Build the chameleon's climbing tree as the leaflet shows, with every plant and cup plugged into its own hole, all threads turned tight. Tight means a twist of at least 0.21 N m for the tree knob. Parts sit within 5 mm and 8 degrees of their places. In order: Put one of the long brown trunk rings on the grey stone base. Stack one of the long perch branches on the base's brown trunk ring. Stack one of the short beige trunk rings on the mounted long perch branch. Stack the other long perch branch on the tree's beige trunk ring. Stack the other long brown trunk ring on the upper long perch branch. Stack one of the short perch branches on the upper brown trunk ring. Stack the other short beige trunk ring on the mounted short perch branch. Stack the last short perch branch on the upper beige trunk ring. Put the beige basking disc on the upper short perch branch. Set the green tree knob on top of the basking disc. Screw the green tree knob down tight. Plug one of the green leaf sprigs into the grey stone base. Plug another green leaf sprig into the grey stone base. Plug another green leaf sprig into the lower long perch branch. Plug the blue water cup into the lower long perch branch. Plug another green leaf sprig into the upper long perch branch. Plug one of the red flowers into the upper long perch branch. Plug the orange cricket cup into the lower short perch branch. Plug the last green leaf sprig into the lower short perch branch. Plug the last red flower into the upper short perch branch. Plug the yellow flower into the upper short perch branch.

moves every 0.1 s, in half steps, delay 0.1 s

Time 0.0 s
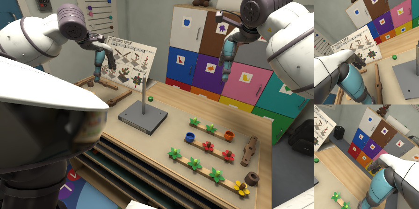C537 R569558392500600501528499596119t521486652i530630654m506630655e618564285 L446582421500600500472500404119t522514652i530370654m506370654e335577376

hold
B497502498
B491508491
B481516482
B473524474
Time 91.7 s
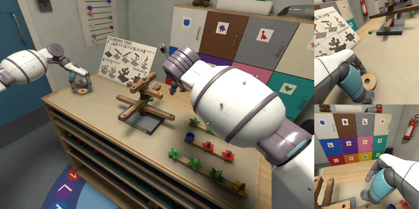C537 R531587394474586544586500550014t521533653i523581655m509555593e578564260 L394635462506597475403500476035t521481653i521405655m509446592e322598372

R598540485500482500500t500503499i500496499m500500499 Lt501491499i501509499
R596540484500482500500t500501500i500501500m501500500e521528432 Lt501489499i501509499m500500496
R596542484500482500500e517520437 Lm500500496
R592540484500482500500m500500501 Li501509499m500500496
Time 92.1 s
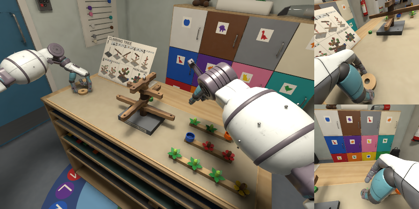C537 R552596391469586540579500561011t521535653i523579654m509555592e584571246 L394635462506597475403500476033t522480653i521406654m509446588e322598372

R588538485500484500500 Lm500500496
R570532489500488500500
R549522493500492500500 Lm500500496
R525508497500496500500
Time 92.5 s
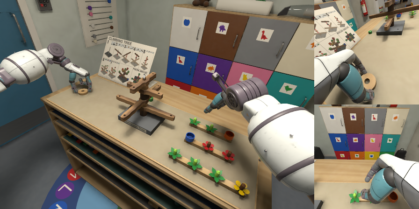C537 R568603388465587536572500569013t521535653i523581655m509555593e586575237 L394635462506597475403500476033t521480653i521406655m509446584e322598372

Lm500500497
R500500500 Lm500499498
hold
hold
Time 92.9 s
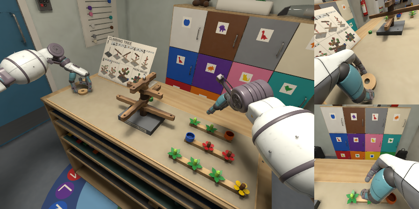C537 R570604387465587536571500570013t521535653i523581655m509555593e586576236 L394635462506597475403500476033t521480653i521406655m509445580e322598372

Lm500499499
L500488500
L500466500
L511440495
L530420485
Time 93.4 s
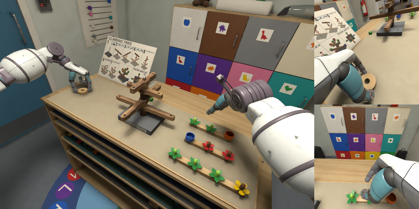C537 R570604388465587536571500570013t521535653i523581655m509555593e586576236 L394632462506597475403500476034t521480653i521406655m509444579e322597372

L555416474500498500500e503468506
L576426466
L587438461500498500500
L591444460500498500500
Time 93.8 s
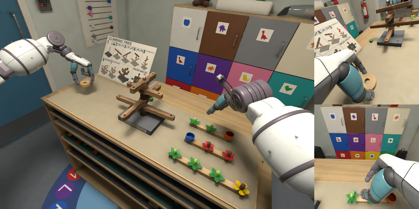C537 R570604387465587536571500570013t521535653i523581655m509555593e586576236 L404616457506597475403500475034t521480653i521406655m509444579e323591373

L589442459
L589442457500498500500e527482513
L589442457e531482513
L589442457498496498500e534480516
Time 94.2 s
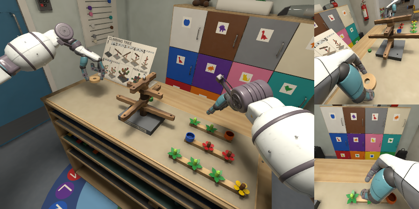C537 R570604388465587535571500570013t521535653i523581655m509555593e586576236 L423604449506597475403499474034t521480653i521406655m509444579e329589376

L591444458e540482516
L591442460500498498500e544478517
L591444460500498500500e550476518
L591442458
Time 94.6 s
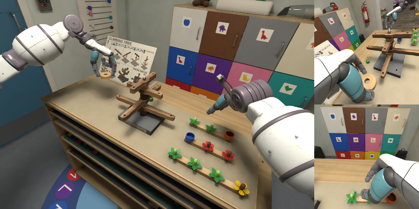C537 R570604388465587536571500570013t521535653i523581655m509555593e586576236 L442592440507597475404500472034t521480653i521406655m509444579e337584380

L589444457500498500500
L589442457500498498500
L589442459500498498500e559468512
L591444458500498498500e559462510
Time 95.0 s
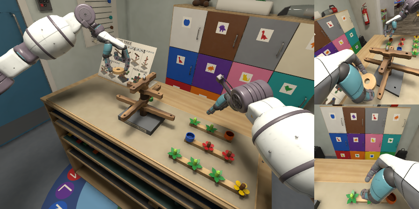C537 R570604387465587535571500570013t521535653i523581655m509555593e586576236 L461580432507597475404499471034t521480653i521406655m509444579e349579383

L589444457
L587446459500496500500
L576452466
L557464474
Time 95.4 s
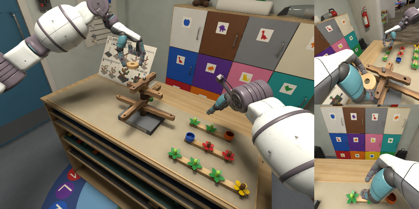C537 R570604387465587536571500570013t521535653i523581655m509555593e586576236 L479568423508596475405500469034t521480653i521406655m509444579e363572385

L534478484
L513488493
hold
hold
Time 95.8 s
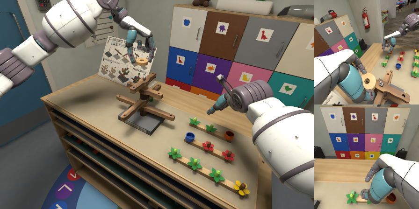C537 R570604387465587536571500570013t521535653i523581655m509555593e586576236 L488563419508597475405499469034t521480653i521406655m509444579e370568385

hold
L508504481
L516506462
L520512450e490506499
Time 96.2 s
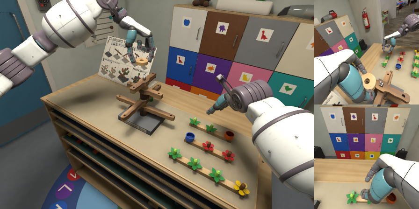C537 R570604388465587536571500570013t521535653i523581655m509555593e586576236 L488563418508596475405500468034t521480653i521406655m509444579e370569385

L517518452
L509530469
L503538488
L500538500
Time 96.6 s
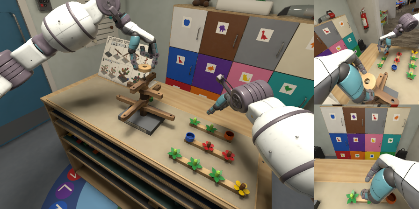C537 R570604387465587536571500570013t521535653i523581655m509555593e586576236 L492567409508597476405500469034t521480653i521406655m509444579e368571386

L500530502
L500524500
L500522498t500493499i501507499
L500522500t500498500i500502500
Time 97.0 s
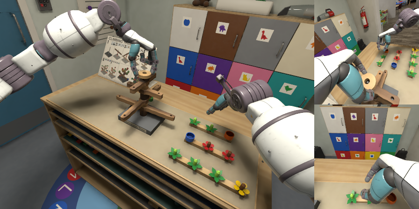C537 R570604388465587536571500570013t521535653i523581655m509555593e586576236 L492574409508597475405500469034t521480653i521406655m509444579e367575386

L500520500t500501500i500499500
L500514500
Lt500501500i500499500
Lt500501500i500499500
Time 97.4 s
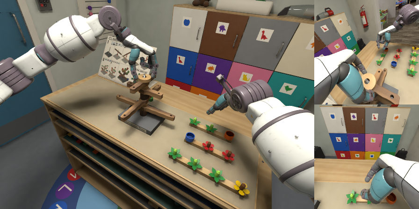C537 R570604388465587536571500570013t521535653i523581655m509555593e586576236 L492578409508597475405500469036t521481653i521404655m509444579e366577386

Lt500503500i500497500
Lt500506500i500493500m500501504
L500492502m500500507
L497476506m500500507e502480500
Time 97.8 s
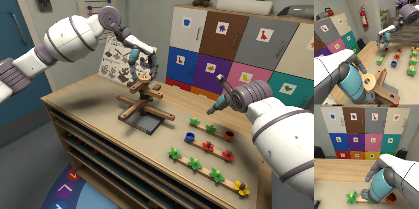C537 R570604387465587536571500570013t521535653i523581655m509555593e586576236 L492578409508597475405500469042t521485653i521400655m509445581e366577386

L497460510m500500508
L497448514m500500506
L497448514m500501506
L497458510
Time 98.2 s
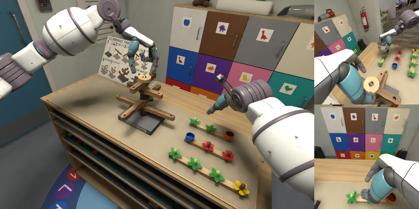C537 R570604387465587536571500570013t521535653i523581655m509555593e586576236 L491569411508596475405500469046t521488653i521397655m509445590e367573386

L497476506
R500500500 L500490504
hold
hold
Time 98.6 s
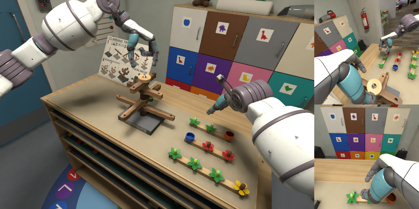C537 R570604387465587536571500570013t521535653i523581655m509555593e586576236 L491565412508596475405500469046t521488653i521397655m509446593e369570386

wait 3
Lt500503501i501495501m499500506
Lt500511501i505488501m498497525
Lt500519500i508480500m498473550
Lt500522498i509482499m500433554
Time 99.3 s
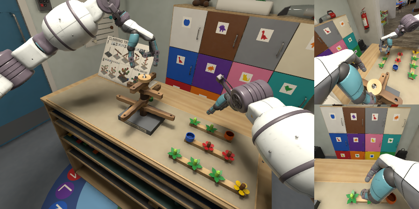C537 R570604387465587536571500570013t521535653i523581655m509555593e586576236 L491565412508597475405500469057t521494654i524389656m507446609e369569386

Li507489499m502435535
Lt500508498i505492498m502450511
Li503495499m501478500
hold
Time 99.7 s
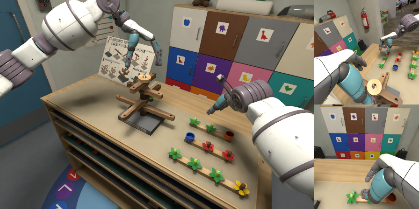C537 R570604387465587536571500570013t521535653i523581655m509555593e586576236 L491565412508597475405500469118t521513652i533372654m509376655e369569386

hold
hold
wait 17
L504506521504498502500t500492502i500503501m500503500
L509516543508494503500t500488501i500507501m500507500
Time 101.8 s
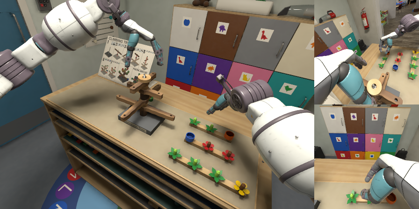C537 R570604387465587536571500570013t521535653i523581655m509555593e586576236 L491565412508597475405500469119t521514652i534370654m509370654e369569386

L517528564511490505500t500486501i500510501m500510500e520490500
L520540579515488506500t500488500i500510500m500511500e524494501
L521552583517488506500t500489500i500510500m500511500e524500501
L519564581517488506500t500489500i500510500m500511500
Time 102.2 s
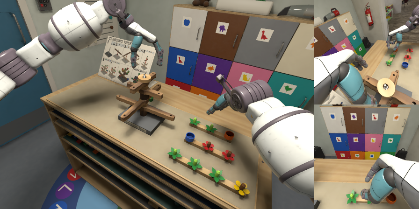C537 R570604387465587535571500570013t521535653i523581655m509555593e586576236 L494570424506598483407499463098t521499653i534381655m509380654e374568386

L516574572515488506500t500489500i500510500m500511500
L515582564513488505500t500489500i500511500m500511500
L512592554511490505500t500489500i500511500m500511500
L511598543512494503500t500490500i500511500m500511500e506536503
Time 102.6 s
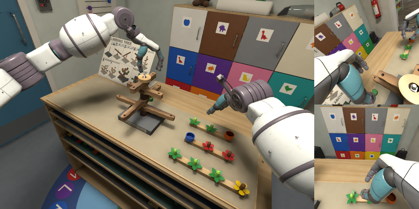C537 R570604387465587536571500570013t521535653i523581655m509555593e586576236 L497584440503600492411499455072t521486653i534393655m509393654e378572386

L508602533510496503500t500492500i500511500m500512500e494540499
L505602525506496501500t500503500i500502500m500502500e492546499
L504602517504496500500t500499500i500502500m500501500e492548499
L503596512t500502500i500502500m501501500e494544499
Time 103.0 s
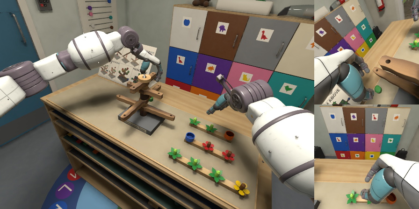C537 R570604387465587536571500570013t521535653i523581655m509555593e586576236 L499605448500600498412499452051t521477653i534406655m509406654e379580386

L503574508t500496500i500506500m500505500
L502550504502500500500t500496500m500505500
L502524500t500498500i500502500m500501500
L500508500t500494499i500503499m500502499
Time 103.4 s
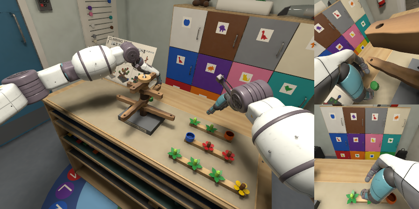C537 R570604388465587536571500570013t521535653i523581655m509555593e586576236 L499621450500600499413500451047t521476653i534409655m509408654e378588386

Lt500498500i500501500m500501500
Lt500498500i500502500
L500502500t500501500i500499500
L500520500t500501500
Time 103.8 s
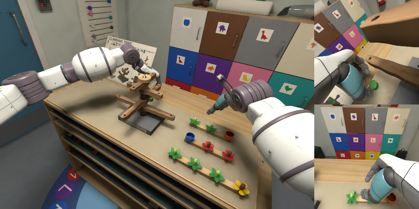C537 R570604387465587536571500570013t521535653i523581655m509555593e586576236 L499622450500600500413500451042t521473653i534411655m509410654e378588386

L502538498
L502546498
L502540500t500499500i500501500m500501500
L500534500t500496500i500504500m500505500
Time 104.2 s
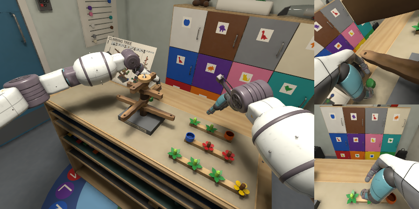C537 R570604387465587536571500570013t521535653i523581655m509555593e586576236 L500629450500600500413500451043t521474653i534410654m509410654e378592385

L500530500
L500520500t500496500i500504500m500505500
L500506500t500497500i500504500m500505500e494496499
Lt500497500i500504500m500505500
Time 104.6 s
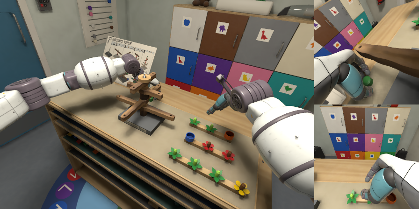C537 R570604387465587536571500570013t521535653i523581655m509555593e586576236 L500634450500600500413500451034t522469653i534415654m509415654e378595385

Lt500497500i500504500m500505500
Lt500496500i500504500m500505500
Lt500496500i500504500m500505500
Lt500501500i500504500m500499500
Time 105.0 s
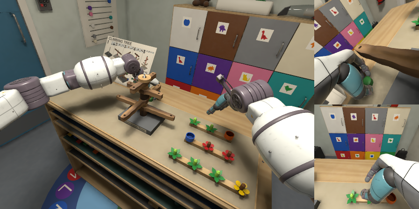C537 R570604387465587536571500570013t521535653i523581655m509555593e586576236 L500634450500600500413500451026t522467653i534420654m509420655e377594385

Lt500499500i499500500m500501499
Lt500493498i499502499m500504498
Lt501487497i499503499m500507498
Lt500491498i500503499m500504499
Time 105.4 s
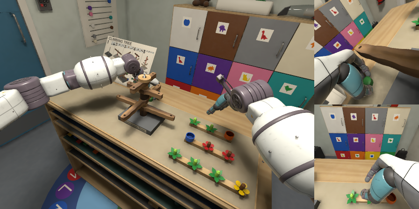C537 R570604387465587536571500570013t521535653i523581655m509555593e586576236 L500634450500600500413500451025t522466653i533421654m509421654e377594385

Lt500491498m500505498
L500500500i500504499
hold
hold
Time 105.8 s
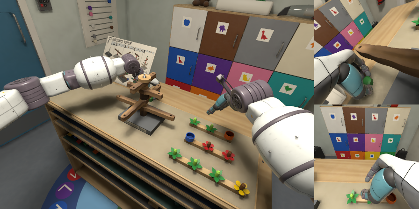C537 R570604387465587536571500570013t521535653i523581655m509555593e586576236 L500634450500600500413500451024t522465653i534421654m509421654e377594385

L500478500t500490498
L498452500500498500500
L490424497500494500500t501489498i499504499m500506498
L477416491500486500500
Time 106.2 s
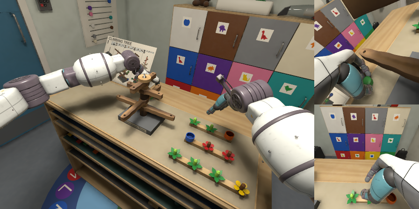C537 R570604388465587536571500570013t521535653i523581655m509555593e586576236 L499628450500600500413500450024t522465653i534421654m509421654e377592385

L457412485500476500500e455454503
L440422479500466502500t501489497i499505499e441452502
L432424477500462500500t501487497m499507498
L434428475500462500500i499506498
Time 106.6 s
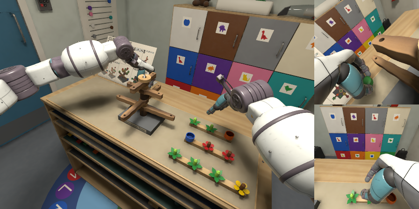C537 R570604387465587536571500570013t521535653i523581655m509555593e586576236 L490610446500600500425500434024t522465653i533421654m509421654e369583386

L436426475498462500500
L442426476498462502500
L448430474498462502500e472456495
L459432469500462502500
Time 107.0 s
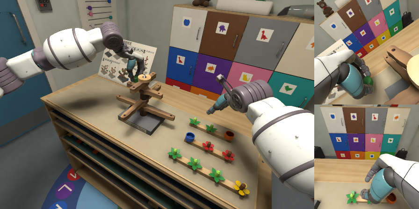C537 R570604387465587536571500570013t521535653i523581655m509555593e586576236 L477595441501600500445501416023t522465653i533421654m509421655e358576385

L469434467500460502500
L482438464500460502500
L496440463498462502500
L506444460498462504500e540454500
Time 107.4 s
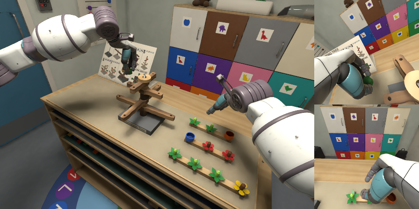C537 R570604387465587536571500570013t521535653i523581655m509555593e586576236 L471582434501600501471501404023t522465653i533421654m509421655e356568384

L517446456500462504500e552448500
L527446453500462502500e561448499
L540448450500462502500e569436493
L546454449498462502500e570416485
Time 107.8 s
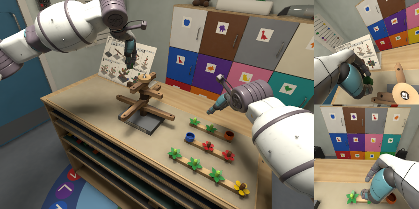C537 R570604387465587536571500570013t521535653i523581655m509555593e586576236 L474570425501600500499500400023t522465653i533421654m509421655e365559384

L550454447500462502500e571398476
L550454447500462502500e574402470
L550450449500464502500e573400462
L543462454500466502500e565414461
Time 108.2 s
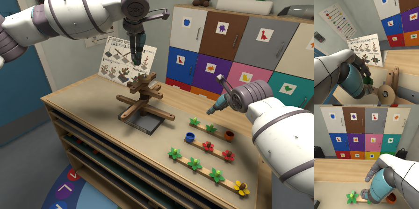C537 R570604387465587536571500570013t521535653i523581655m509555593e586576236 L484561414500600500526500403023t522465653i533421654m509422655e379540380

L530486469500476500500e542436468
L516510484500488500500
L504516496
Lt500489497i500504499m500506498
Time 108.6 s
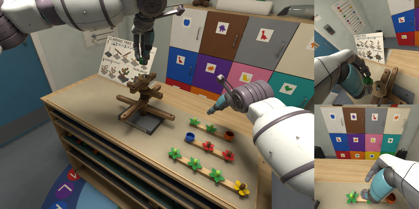C537 R570604387465587536571500570013t521535653i523581655m509555593e586576236 L490559408500600500540500408023t522465653i533421654m509422655e388527374

Lt500491498i500503499m500505498
hold
L500500500
hold
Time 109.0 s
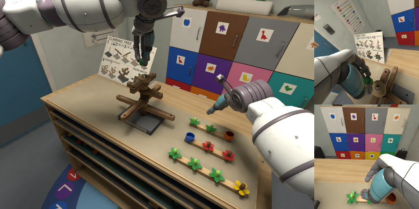C537 R570604387465587536571500570013t521535653i523581655m509555593e586576236 L490559408500600500540500408024t522465653i534421654m509421655e389528374

L502512500
L509528495
L511542493
L509548495e501520508
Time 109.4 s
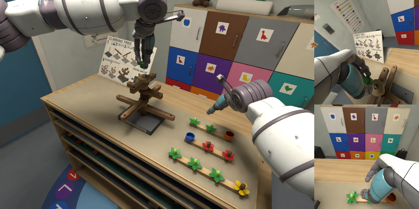C537 R570604387465587536571500570013t521535653i523581655m509555593e586576236 L491563408500600500540500408024t522465653i534421654m509421655e389529374

L502542500t500490497i499504499e495512506
L500530502e498508504
L498516500t500489497i499505499m500506498e500508504
hold
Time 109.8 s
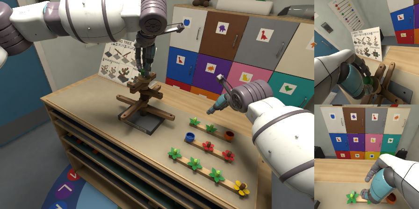C537 R570604387465587536571500570013t521535653i523581655m509555593e586576236 L492571408500600500540500408024t522465653i534421654m509421655e389532376

hold
hold
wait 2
L500498500
hold
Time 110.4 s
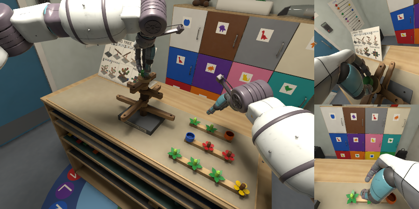C537 R570604387465587536571500570013t521535653i523581655m509555593e586576236 L491571408500600500540500408024t521465653i534421654m509421655e389533376

hold
hold
L500506498
L500510498500504500500
L500508500500530500500
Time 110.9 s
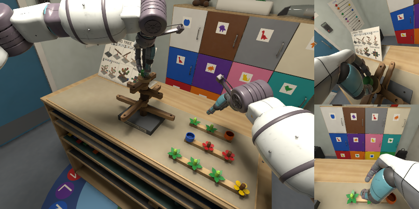C537 R570604387465587536571500570013t521535653i523581655m509555593e586576236 L492571408500600500540500408024t521465653i534421654m509421655e389533376

L500504500500562500500e434514511
L498502500498588500500t502487497i499506499m500508497
L498502500498602498500e402536515
L500502500498608498500
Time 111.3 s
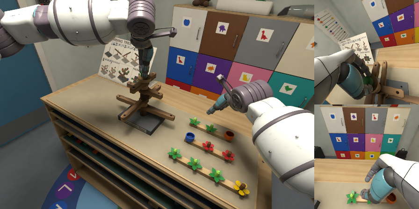C537 R570604387465587536571500570013t521535653i523581655m509555593e586576236 L492572408499600500503500400023t522465653i534420654m509421655e379536378

L500502498498608498500i499506498e416554513
L500502498498602498500
L500500498498596498500e457550509
L500500498498594498500
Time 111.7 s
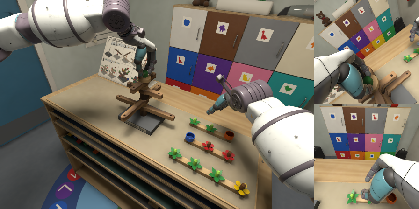C537 R570604388465587536571500570013t521535653i523581655m509555593e586576236 L491572408498600501433499425023t522465653i534421654m509421655e363546381

L500500498496592498500
L500502500496590498500e517548512
L502500498498590498500
L502500498498592500500t500491498i500504499m499506498e563556513
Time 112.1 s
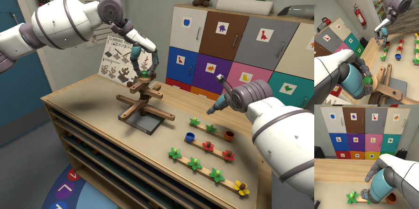C537 R570604388465587536571500570013t521535653i523581655m509555593e586576236 L491573408499600500402499482023t522465653i534421654m509421655e362556383

L502500498498588500500t500497499i500501499m500502499
L502502498498580500500t501500500i500499500m500499500
L502504496500550502500t500500499
L502506496500514502500t500501500i500499500m500499500
